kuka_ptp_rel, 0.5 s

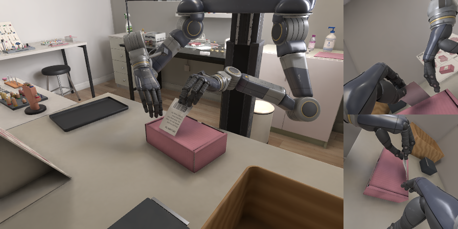R joints 41 50 -49 99 62 -95 -23, 487 -151 891, -2 -3 -100, 56 83 -4, 96, tips 15 -12 123, 22 106 124, 4 106 126, -13 106 122, -28 105 102. L joints 41 27 -97 115 -50 -53 70, 496 -20 940, 78 -24 -57, -56 11 -82, 0, tips 15 -41 124, 21 -51 126, 5 -53 124, -13 -46 121, -28 -49 109. Torso joints 498. Base. Camera 1108 312 1242, -76 -47 -45, -52 86 -2

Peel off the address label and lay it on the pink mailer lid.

R: PTP_REL {A1 -0.05, A2 0.10, A3 0.05, A4 -0.06, A5 0.06, A6 -0.04, A7 0.03}
R: GRIP(95.5)
L: PTP_REL {A1 10.55, A2 -0.27, A3 -14.33, A4 -0.05, A5 -4.45, A6 -1.85, A7 6.17}
